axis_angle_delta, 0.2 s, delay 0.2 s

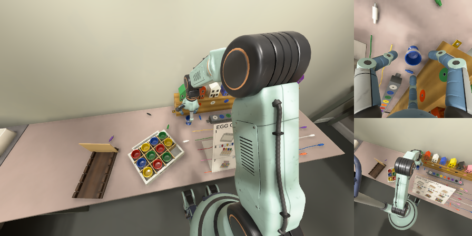R 486 36 95, 0 0 -100, 100 -8 0, 75, tips 0 -45 147, 39 23 147, -39 23 146. Base. Camera 46 197 685, 59 -11 -80, -18 -98 0

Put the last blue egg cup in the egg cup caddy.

position: 0.1 -0.2 -2.9; gripper: 5.8; thumb: 0.0 0.9 0.0; index: -0.9 -0.5 0.0; middle: 0.7 -0.3 0.0
base: 0.0 0.0 0.0
